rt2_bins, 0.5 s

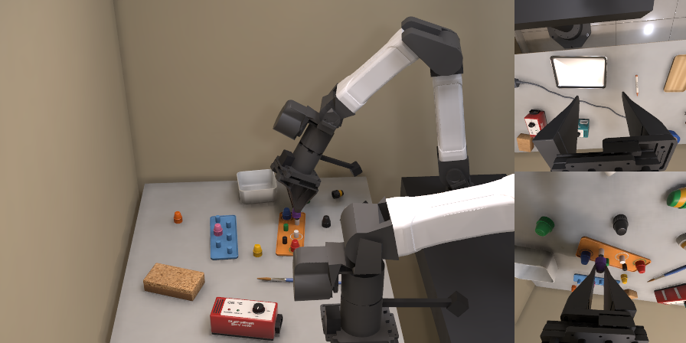R 408 -335 52, 48 12 -87, -24 97 0, 15. L 306 302 190, 1 0 -100, -2 100 0, 75. Camera 469 1142 1044, 2 -85 -52, -100 0 -4

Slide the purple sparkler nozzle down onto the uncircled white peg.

0 126 127 123 128 129 128 237 128 128 128 128 128 128 0
